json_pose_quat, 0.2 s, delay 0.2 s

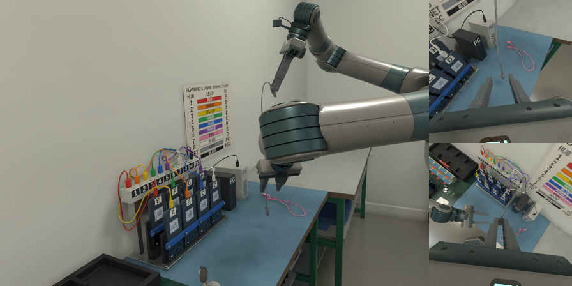R 589 2 514, 37 21 -91, 50 -87 0, 14. L 579 93 176, 41 -57 -71, -81 -59 0, 46. Base. Camera 223 1080 566, 49 -85 -21, -87 -49 -5
{"right": {"position": [0.589, 0.002, 0.514], "rotation": [0.055, -0.944, -0.251, -0.209], "gripper": 0.014}, "left": {"position": [0.579, 0.093, 0.176], "rotation": [0.175, 0.823, -0.420, 0.339], "gripper": 0.046}, "base": [0.000, 0.000, 0.000]}

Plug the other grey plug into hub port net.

{"right": {"gripper": 0.000}}
